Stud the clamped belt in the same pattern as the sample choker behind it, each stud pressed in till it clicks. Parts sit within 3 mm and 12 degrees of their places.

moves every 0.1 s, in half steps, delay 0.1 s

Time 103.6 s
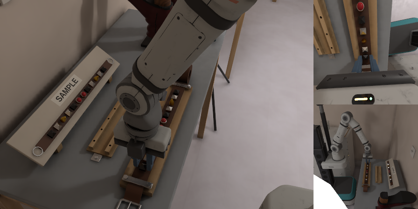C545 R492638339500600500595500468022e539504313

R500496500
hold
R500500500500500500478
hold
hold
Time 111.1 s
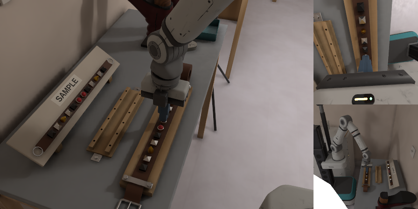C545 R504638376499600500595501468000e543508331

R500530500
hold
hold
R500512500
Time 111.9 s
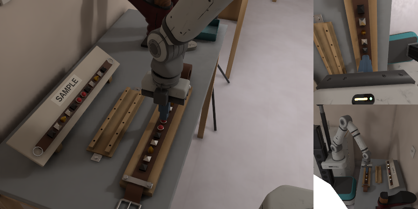C545 R505637378500600500595500468000e544508332

R509504529
R507514519
R503524507
R500524500
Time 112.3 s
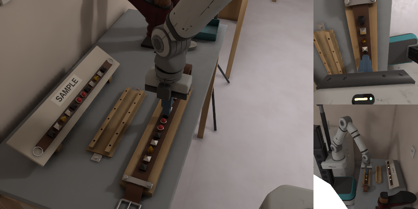C545 R506639382500600500595500468000e544509334

R500526500
R499512498
R500496500
R503490512
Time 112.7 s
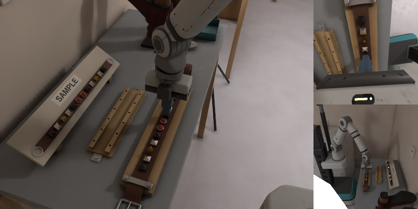C545 R506639382500600500595500468000e544509334

R507488523
R510496531
R509504529
R506514517
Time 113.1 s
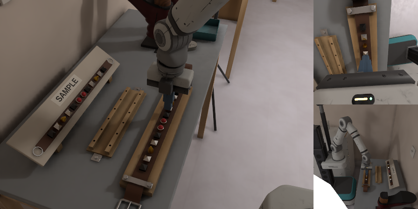C545 R508637387500600500595500468000e545510336

R503522507
R500526500502500499500
R500528500
R500510500
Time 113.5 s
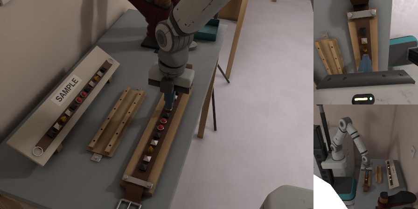C545 R508639388500600501595501468000e545511338

R501490502
R505480511
R508476523
R510488531
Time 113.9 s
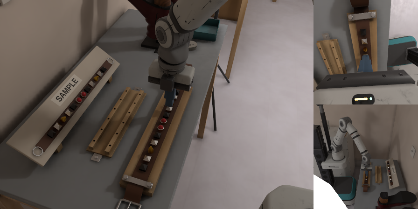C545 R509636390500600500595500468000e546510337

R509502529
R506514517
R503522505
R500526500
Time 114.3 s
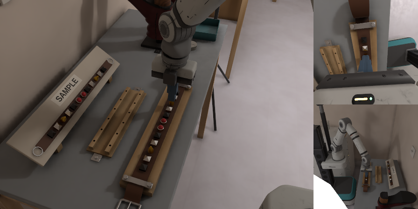C545 R510637395500600501595500468000e546511340

R500528500
R500512500
R501496502
R503490512
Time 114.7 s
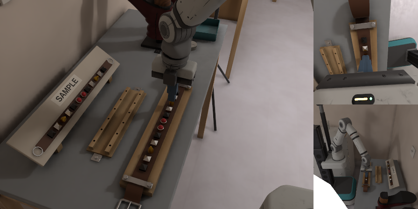C545 R510637394500600500595500468000e546511340

R508490523
R509502529
R509514529
R507524519
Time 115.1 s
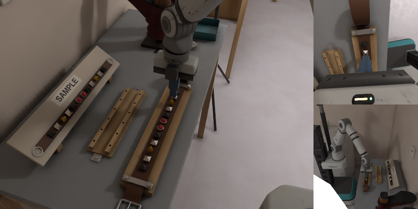C545 R512637400500600500595500468000e547513342

R503530507
R500530500
R499528498
R499512498
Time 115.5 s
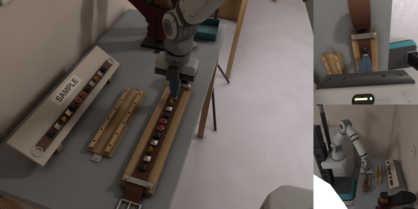C545 R512639401500600501595501468000e546514344

R500496500
R504490509
R508488523
R510496531
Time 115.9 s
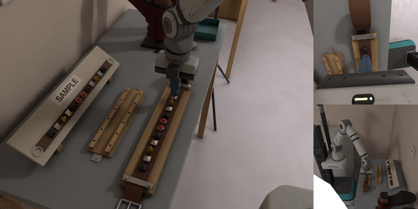C545 R513638402500600500595500468000e547514344

R510504531
R506514517
R503524505
R500526500
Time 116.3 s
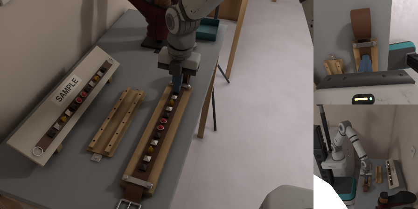C545 R514639407500600500595500468000e547516347

R500532500
R500534500
hold
hold
R500518500
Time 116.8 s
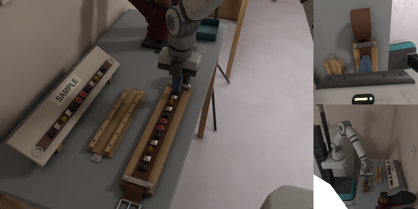C545 R514639407500600501595501468000e547516348

R500500500497500499540
R500474500500500500540
R498442501500500500540
R494414501500500500540
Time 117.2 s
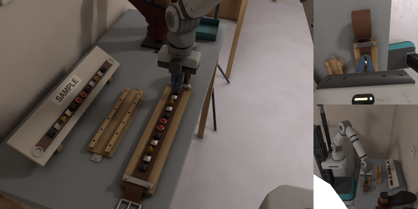C545 R514634407500600500595500468015e549514345

R485400505500500500540
R477398507500500500540
R470400507500500500540
R469416510500500500540
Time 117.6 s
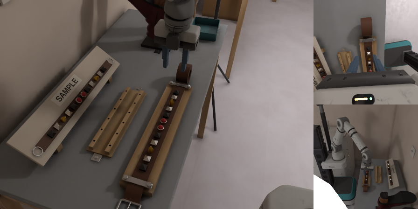C545 R510614408500600500595500468051e551509338

R471432509500500500540
R479456508500500500540
R486474504500500500540
R495488503500500500532
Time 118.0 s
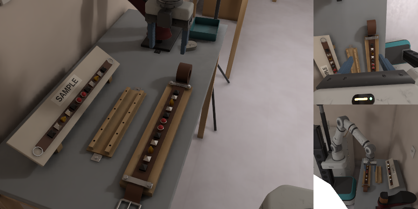C545 R506603410500600500595500467087e551508336

hold
hold
R500502500
hold
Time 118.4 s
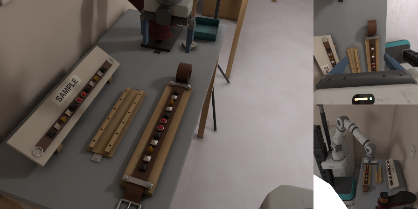C545 R505602410500600500595500467110e551508336

hold
hold
hold
hold
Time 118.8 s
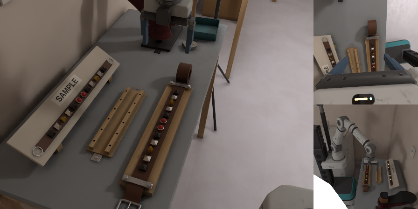C545 R505603410500600500595500467110e551508336

hold
hold
hold
hold
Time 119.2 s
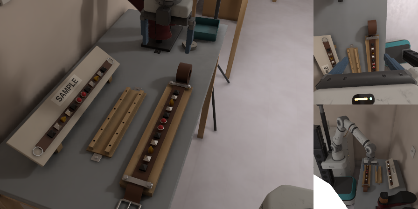C545 R505603410500600500595500467110e551508336

done
